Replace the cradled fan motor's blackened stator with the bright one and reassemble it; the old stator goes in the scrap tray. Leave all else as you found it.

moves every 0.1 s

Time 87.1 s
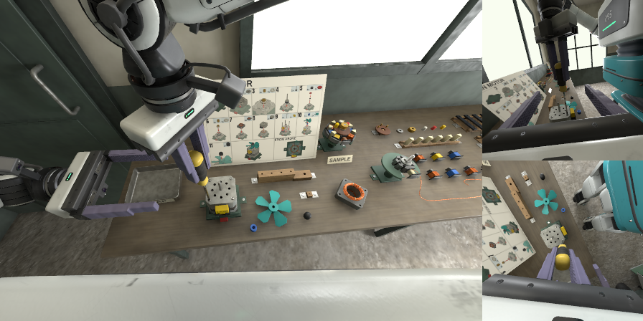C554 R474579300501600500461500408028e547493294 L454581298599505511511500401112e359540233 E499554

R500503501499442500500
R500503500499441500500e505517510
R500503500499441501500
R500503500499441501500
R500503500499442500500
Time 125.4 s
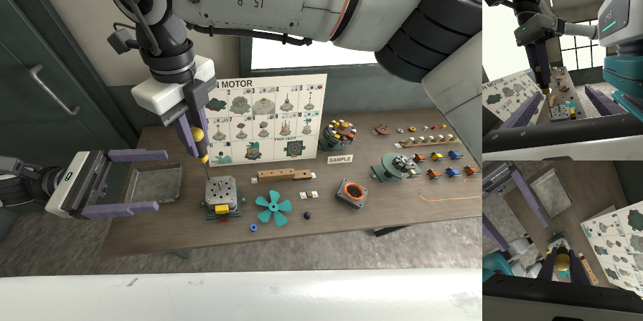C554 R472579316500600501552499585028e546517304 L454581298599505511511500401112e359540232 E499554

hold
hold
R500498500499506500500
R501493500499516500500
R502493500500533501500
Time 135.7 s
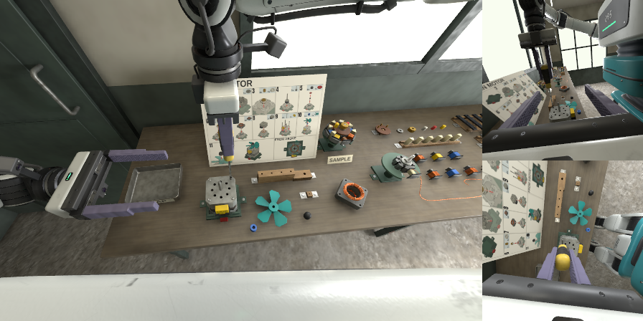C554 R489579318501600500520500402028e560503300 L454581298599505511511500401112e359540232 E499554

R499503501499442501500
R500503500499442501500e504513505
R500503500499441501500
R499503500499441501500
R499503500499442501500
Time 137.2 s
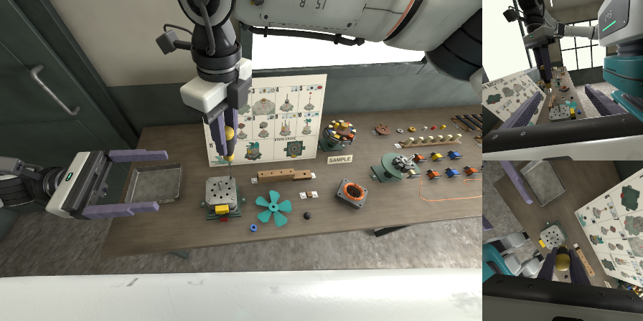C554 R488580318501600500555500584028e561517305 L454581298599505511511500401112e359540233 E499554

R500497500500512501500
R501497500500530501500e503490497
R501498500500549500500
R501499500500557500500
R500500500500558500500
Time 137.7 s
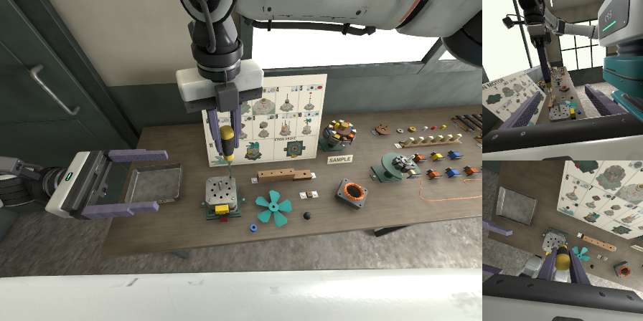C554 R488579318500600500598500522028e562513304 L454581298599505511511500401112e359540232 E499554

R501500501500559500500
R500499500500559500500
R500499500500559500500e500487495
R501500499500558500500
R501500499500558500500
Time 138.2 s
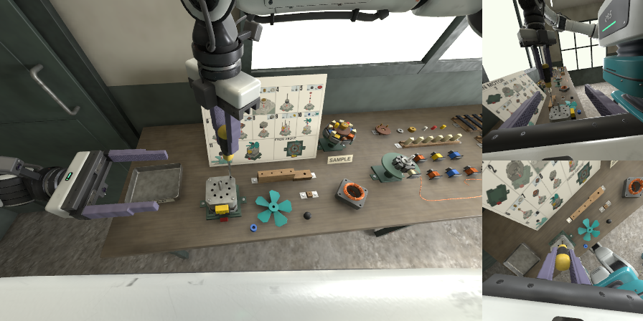C554 R489579318501600500562499422028e561507302 L454581298599505511511500401112e359540232 E499554

R500500500500559500500
R499499500500559500500e498486494
R500500499501559500500
R500500499501559500500
R500500499500558500500e496485492
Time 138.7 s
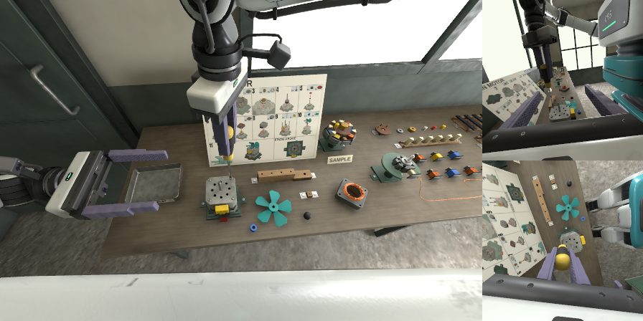C554 R488579317500600500466500406028e560500299 L454581298599505511511500401112e359540232 E499554

R499499500500558500500
R499499500500559500500
R500500500500559500500
R500500500500558500500e492483489
R499500500500558500500
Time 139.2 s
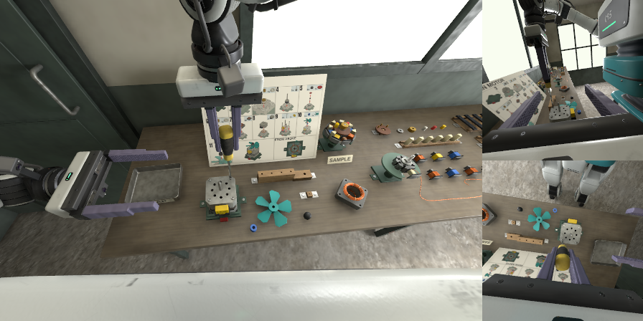C554 R488579317500600499401500489028e556492293 L454581298599505511511500401112e359540232 E499554

R499500501501557500500
R500503501500547500500
R500505500500529500500
R500506500500493499500
R500506499500460499500
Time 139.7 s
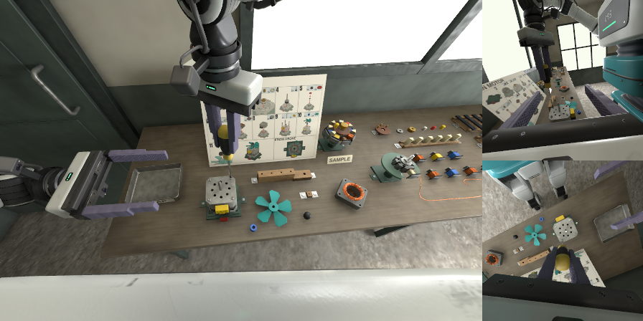C554 R488579318501600500408501539028e553487291 L454581298599505511511500401112e359540233 E499554

R501506500500445500500
R501504501500442501500e511516511
R501504501500441501500e510515510
R500504501500441501500e509516510
R500504501500441501500e509517510
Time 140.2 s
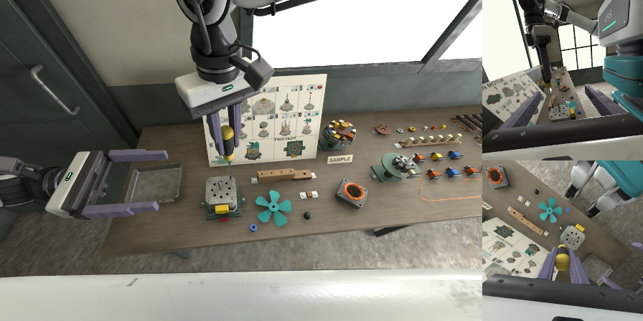C554 R488579317501600500422501437028e557495296 L454581298599505511511500401112e359540233 E499554

R500504501500441501500e509517510
R500504501499442501500e508517509
R500503501499442501500e507516508
R500503501499441501500
R500503501499441501500
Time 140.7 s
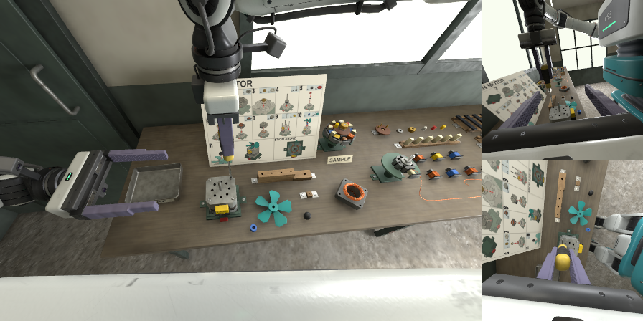C554 R488580318501600500520500402028e560503300 L454581298599505511511500401112e359540232 E499554

R500503500499442501500
R499503500500442501500e504513505
R499503500499441501500
R499503501499441501500
R499503501499442501500
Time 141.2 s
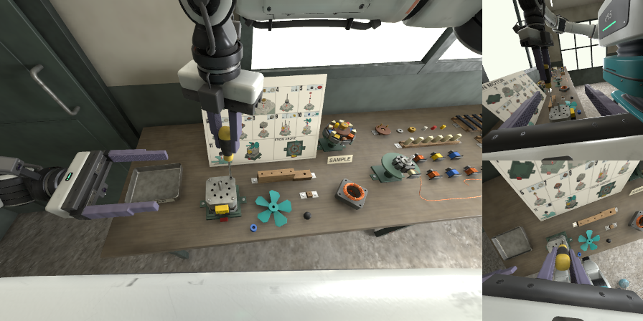C554 R488579318501600500596500473028e561510303 L454581298599505511511500401112e359540232 E499554

R499503500499442501500e502512504
R499503500500441500500
R499503500500441500500
R500503500499442501500
R500503500499446501500e502508502
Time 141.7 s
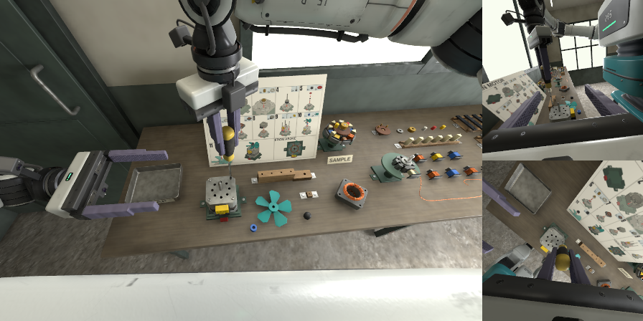C554 R488579318500600500569500572028e562515304 L454581298599505511511500401112e359540232 E499554

R500503500500466500500
R500503500500487500500
hold
hold
R500500500500504500500
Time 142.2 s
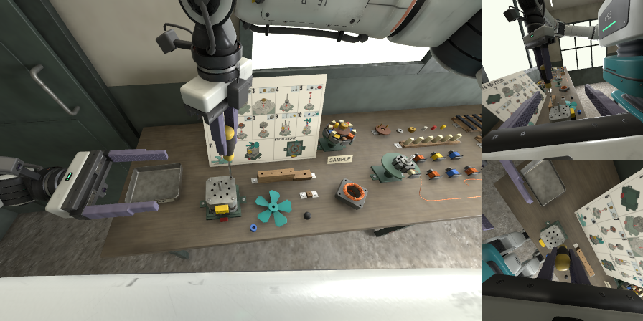C554 R488579318500600500554500584028e562516305 L454581298599505511511500401112e359540232 E499554

R500497500500512500500
R500497500500531500500
R501498501500549501500
R501499501500557500500
R501500500500558500500
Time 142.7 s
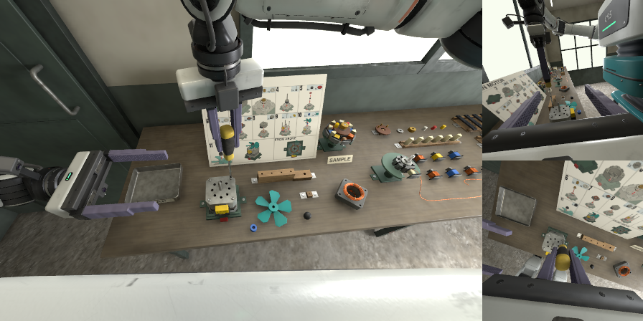C554 R488579318500600500598500521028e562513304 L454581298599505511511500401112e359540232 E499554

R500500500500559500500e500488496
R500499499500559501500
R500499499500558500500
R501500500500558500500
R500500500500559500500e498487495
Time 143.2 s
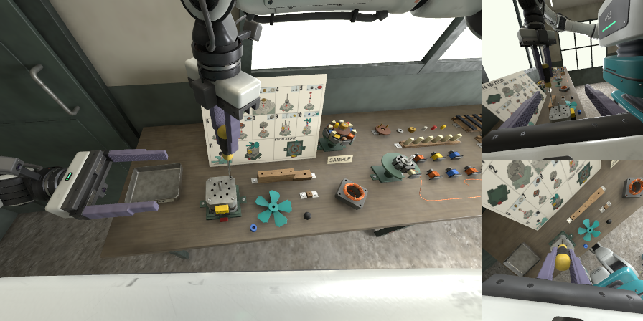C554 R488579318500600500562500422028e561507302 L454581298599505511511500401112e359540232 E499554

R501500499500559500500
R500499499500559500500
R499500500500559500500e497486493
R500500500500559500500
R500500499501558500500
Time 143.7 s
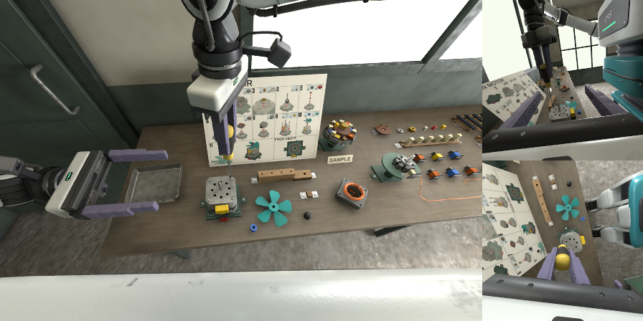C554 R488578317500600500456500410028e560499298 L454581298599505511511500401112e359540232 E499554

R499500499501558500500
R499499500500559500500e493484491
R499499500500559500500
R500500500500558500500
R500500500500558500500
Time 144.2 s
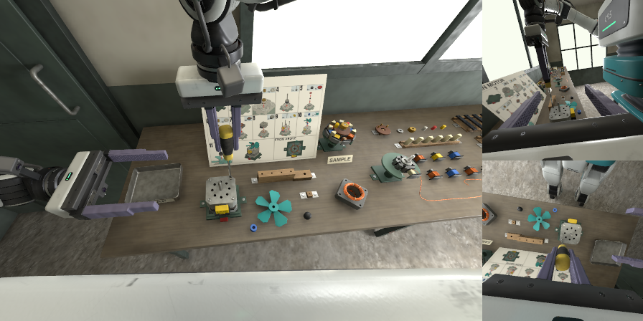C554 R488579317500600500400500500028e557491293 L454581298599505511511500401112e359540232 E499554

R500500501500557500500e489483488
R500503500500547500500
R500505500500529500500
R499505500500493500500
R500503500500460500500
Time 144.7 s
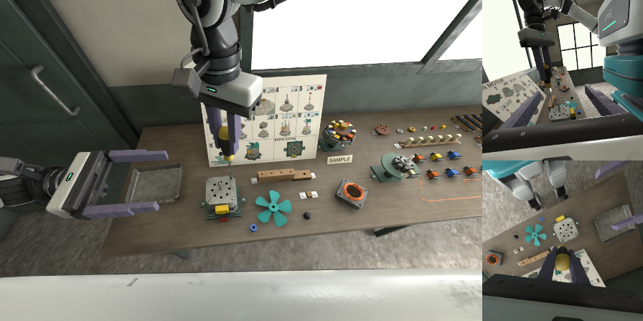C554 R488580317500600500412500547028e553487290 L454581298599505511511500401112e359540233 E499554

R500503500500445500500
R501503501500442501500
R501503501500441501500
R500503501500441501500e509516509
R500503501500442501500
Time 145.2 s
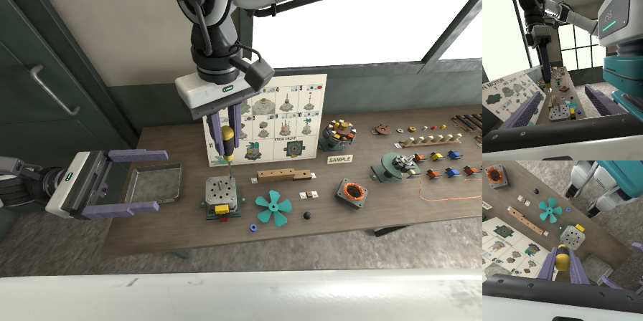C554 R488579317501600500422501437028e558495296 L454581298599505511511500401112e359540233 E499554

R500503501500442501500
R500503501499441501500
R500503501499441501500e506515508
R500503501499441501500
R499503501500441501500
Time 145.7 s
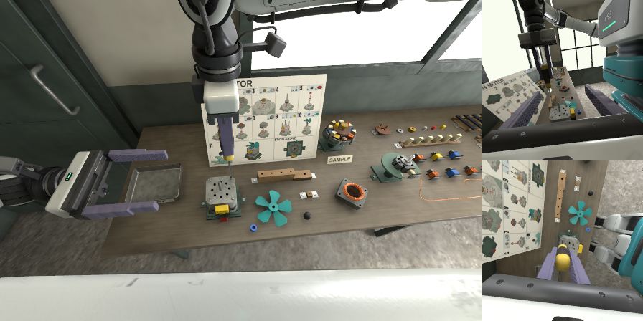C554 R489579318501600500520500402028e560503300 L454581298599505511511500401112e359540233 E499554

R499503501499442501500
R499503501499442501500e504513505
R500503500499441501500
R499503500499441501500
R499503500499442501500
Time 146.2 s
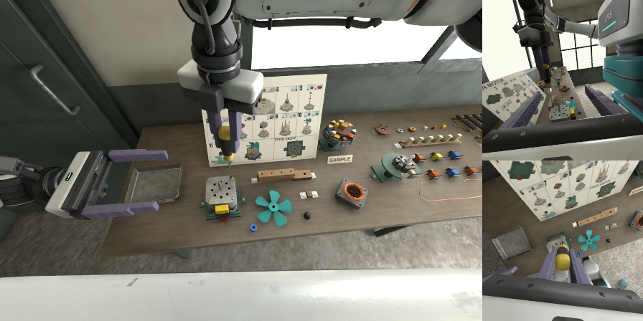C554 R488579318501600500596499473028e561509303 L454581298599505511511500401112e359540232 E499554

R499503500499442501500
R500503500499441501500e503510503
R500503500499441501500
R499503500499442500500
R499503500500446500500
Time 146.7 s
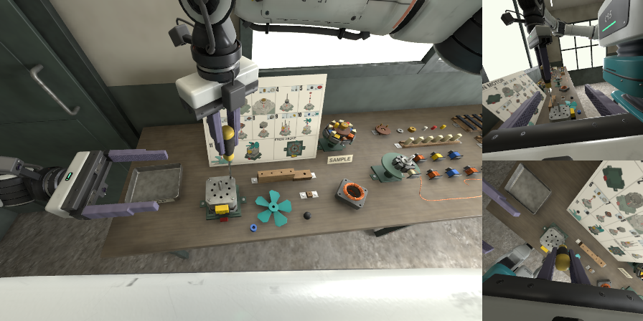C554 R488579318501600500570499572028e561514304 L454581298599505511511500401112e359540232 E499554

R500503500500465500500
hold
hold
hold
R500500500500504500500
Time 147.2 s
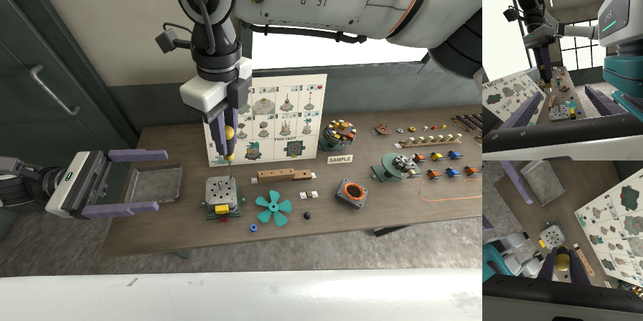C554 R488579318501600500555499584028e561516305 L454581298599505511511500401112e359540232 E499554

R500497500500512500500
R501497500500530501500
R501498500500549501500e502490497
R501499501500557500500
R500499500500558500500
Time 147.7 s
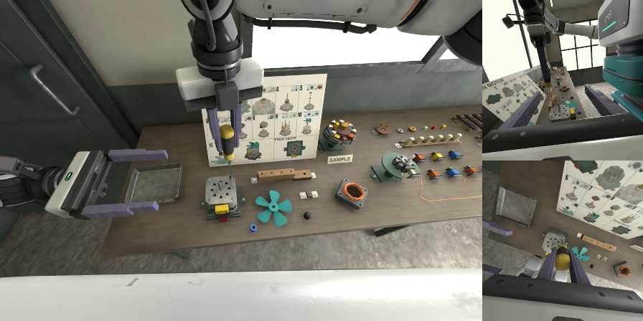C554 R488578318500600500595500532028e562512304 L454581298599505511511500401112e359540232 E499554

R500500500500559500500
R501500499500559500500e500488496
R501500500500558500500
R500500499500558500500
R500499500500559501500e499487495
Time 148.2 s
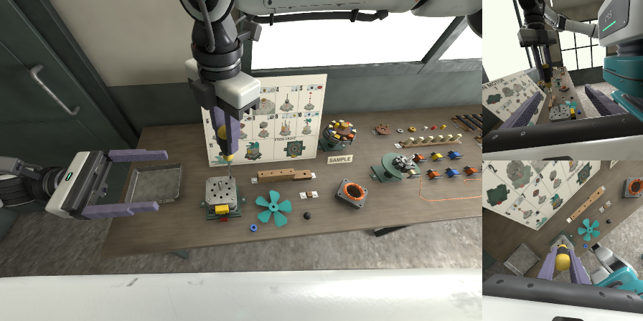C554 R488579317501600500562500422028e561507302 L454581298599505511511500401112e359540232 E499554

R500499500500559501500
R500500499500559500500
R500500499500559500500
R500500500500559500500e496485492
R500500500500558500500
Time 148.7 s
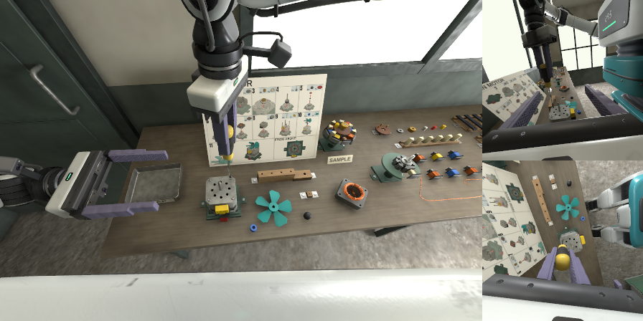C554 R488578317500600500456500410028e560499298 L454581298599505511511500401112e359540232 E499554

R499500500500558500500
R499500499500559500500
R499500500500559500500e492483490
R499500500500558500500
R499499500500558500500
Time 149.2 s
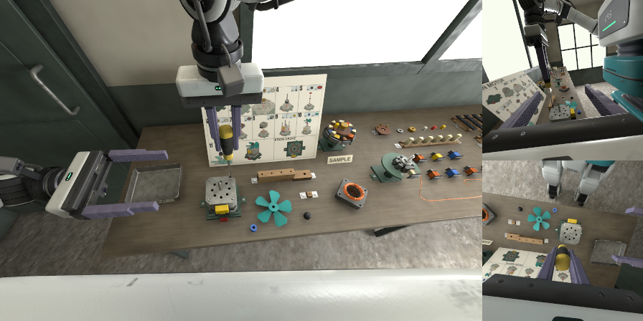C554 R488579317500600500400500500028e556491293 L454581298599505511511500401112e359540232 E499554

R500500500500557500500
R500503501500547499500
R500506500500529499500
R501506500500493499500
R501506499500460500500e506510508
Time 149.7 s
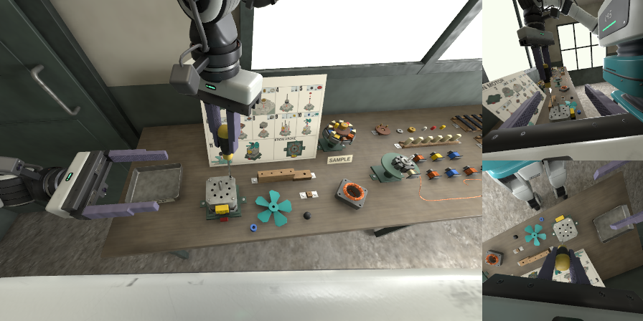C554 R488579318500600500412500547028e553487290 L454581298599505511511500401112e359540233 E499554

R502506500500445500500e509514511
R502506500500441500500e510517512
R502506501500441500500e510518512
R501506501500442500500e508518512
R501506501500442500500e508518511
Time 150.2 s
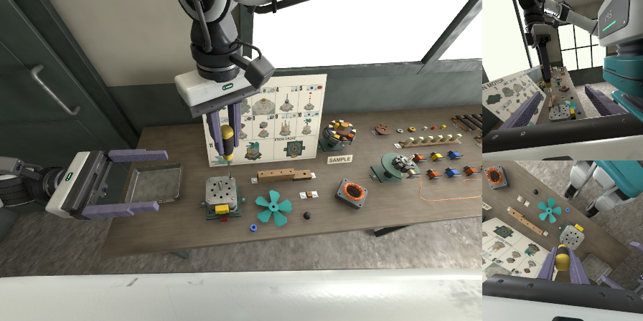C554 R488579317501600500422500437028e558495296 L454581298599505511511500401112e359540233 E499554

R501506502500441500500e507518510
R501506502500441501500e507517509
R501506502500441501500e507516508
R500506502500441501500e506516508
R499506502500441501500e505516507
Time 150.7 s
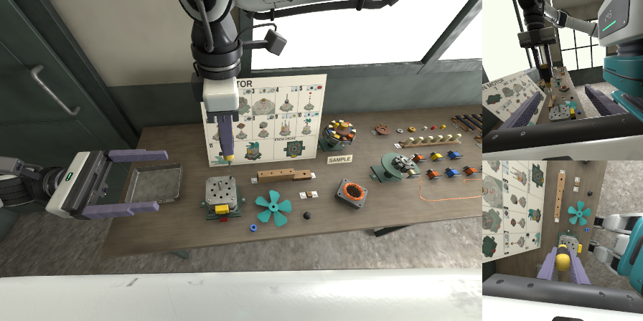C554 R489579318501600500520499402028e560502300 L454581298599505511511500401112e359540233 E499554

R499506502500442501500
R499506501500442502500
R499506501500441502500
R499506501499441502500
R498506501499441502500e504514505
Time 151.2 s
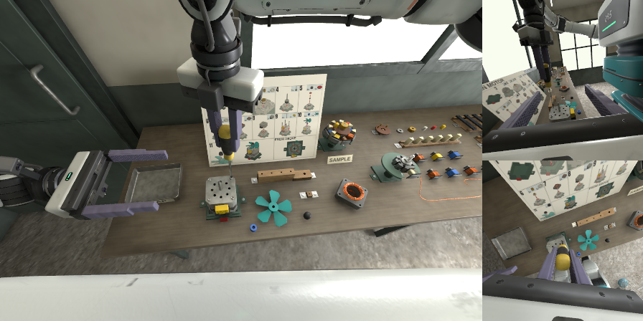C554 R489578318501600500596499472028e561509303 L454581298599505511511500401112e359540233 E499554

R498506500499441501500e503512504
R498506500499442501500e503513504
R499506500499442501500e503514504
R499506500498441501500e504514504
R499506499498445501500e502514504
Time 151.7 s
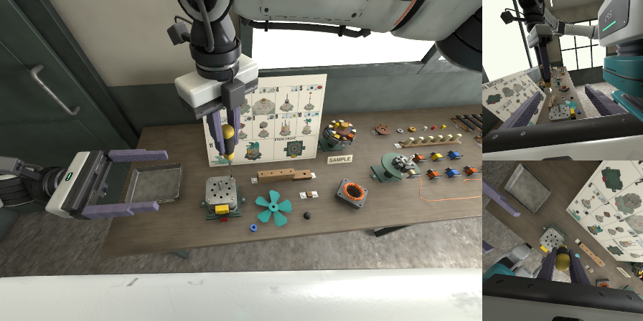C554 R488579318501600501569499572028e561514304 L454581298599505511511500401112e359540233 E499554

R499506499499466501500e503509502
R500506499499487501500
hold
hold
R500500500498506501500
